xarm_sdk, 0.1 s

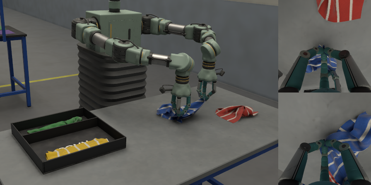R 624 -6 58, 0 0 -100, -59 81 0, 2, tips 0 -8 147, 8 6 146, -8 5 147. L 614 167 99, 0 0 -100, 93 36 0, 1, tips 0 7 146, 7 -6 146, -6 -5 147. Base. Camera 1636 -984 655, -76 56 -34, 58 81 4
right.set_servo_cartesian([623.9, -6.0, 57.8, 179.9, 0.0, -144.1])
right.set_gripper_position(12)
right.move_thumb(0.0, -7.6, 146.5)
right.move_index(7.5, 5.8, 145.9)
right.move_middle(-8.5, 5.1, 146.5)
left.set_servo_cartesian([614.0, 166.9, 99.4, -179.9, 0.2, 111.2])
left.set_gripper_position(7)
left.move_thumb(0.0, 7.4, 146.0)
left.move_index(7.4, -6.5, 146.2)
left.move_middle(-6.4, -5.4, 146.8)
base.move(0.0, 0.0, 0.0)

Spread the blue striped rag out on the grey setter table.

right.set_servo_cartesian([615.7, -12.7, 78.8, 180.0, 0.0, -142.8])
right.set_gripper_position(179)
right.move_thumb(0.0, 18.4, 128.9)
right.move_index(-20.9, -12.1, 121.2)
right.move_middle(22.7, -13.5, 119.9)
left.set_servo_cartesian([607.9, 163.8, 109.9, -179.8, 0.2, 111.6])
left.set_gripper_position(180)
left.move_thumb(0.0, -17.3, 129.5)
left.move_index(-21.1, 12.3, 120.7)
left.move_middle(23.9, 13.4, 120.0)
base.move(0.1, 0.2, 0.0)
